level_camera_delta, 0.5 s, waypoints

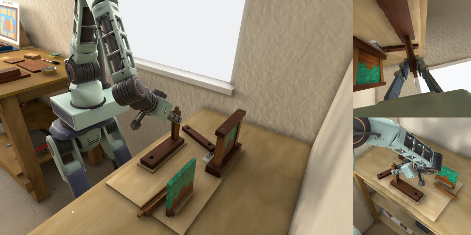R 10 421 711, 44 64 63, -82 -1 58, 23. Camera 565, 3 51 86, 100 -5 0

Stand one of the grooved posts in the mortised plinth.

R500501500499500501521
